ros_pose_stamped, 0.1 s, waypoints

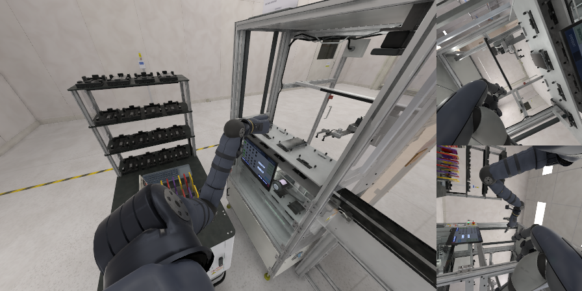R 361 -87 293, 79 56 -25, -36 75 55, 72, tips 15 -12 123, 15 105 123, 6 43 74, -10 40 66, -22 39 60. L 584 489 515, 63 73 -26, -76 65 0, 72, tips 15 12 123, 15 -106 123, 6 -43 74, -10 -40 66, -22 -39 60. Base. Head 57 34. Camera 98 73 818, 44 69 -57, 84 -54 0
right_pose: {position: {x: 0.3607, y: -0.0873, z: 0.2933}, orientation: {x: -0.004, y: 0.792, z: 0.350, w: 0.500}}
right_gripper: {position: 0.0715}
right_thumb: {thumb_x: 0.0153, thumb_y: -0.0120, thumb_z: 0.1231}
right_index: {index_x: 0.0153, index_y: 0.1054, index_z: 0.1234}
right_middle: {middle_x: 0.0063, middle_y: 0.0435, middle_z: 0.0743}
right_ring: {ring_x: -0.0102, ring_y: 0.0399, ring_z: 0.0660}
right_little: {little_x: -0.0217, little_y: 0.0386, little_z: 0.0599}
left_pose: {position: {x: 0.5835, y: 0.4893, z: 0.5148}, orientation: {x: -0.331, y: 0.720, z: 0.254, w: 0.554}}
left_gripper: {position: 0.0720}
left_thumb: {thumb_x: 0.0146, thumb_y: 0.0124, thumb_z: 0.1227}
left_index: {index_x: 0.0152, index_y: -0.1060, index_z: 0.1235}
left_middle: {middle_x: 0.0065, middle_y: -0.0433, middle_z: 0.0743}
left_ring: {ring_x: -0.0101, ring_y: -0.0400, ring_z: 0.0660}
left_little: {little_x: -0.0217, little_y: -0.0389, little_z: 0.0597}
base: {forward: 0.0000, left: 0.0000, turn_left: 0.000}
head: {pan: 1.002, tilt: 0.602}

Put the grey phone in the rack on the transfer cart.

right_pose: {position: {x: 0.3601, y: -0.0873, z: 0.2933}, orientation: {x: -0.004, y: 0.792, z: 0.348, w: 0.501}}
right_gripper: {position: 0.0724}
right_thumb: {thumb_x: 0.0154, thumb_y: -0.0136, thumb_z: 0.1218}
right_index: {index_x: 0.0154, index_y: 0.1059, index_z: 0.1233}
right_middle: {middle_x: 0.0063, middle_y: 0.0435, middle_z: 0.0744}
right_ring: {ring_x: -0.0103, ring_y: 0.0401, ring_z: 0.0654}
right_little: {little_x: -0.0215, little_y: 0.0386, little_z: 0.0599}
left_pose: {position: {x: 0.5839, y: 0.4901, z: 0.5149}, orientation: {x: -0.335, y: 0.720, z: 0.256, w: 0.551}}
left_gripper: {position: 0.0722}
left_thumb: {thumb_x: 0.0146, thumb_y: 0.0127, thumb_z: 0.1234}
left_index: {index_x: 0.0152, index_y: -0.1062, index_z: 0.1240}
left_middle: {middle_x: 0.0065, middle_y: -0.0435, middle_z: 0.0734}
left_ring: {ring_x: -0.0101, ring_y: -0.0399, ring_z: 0.0661}
left_little: {little_x: -0.0214, little_y: -0.0388, little_z: 0.0597}
base: {forward: 0.0290, left: 0.0005, turn_left: 0.044}
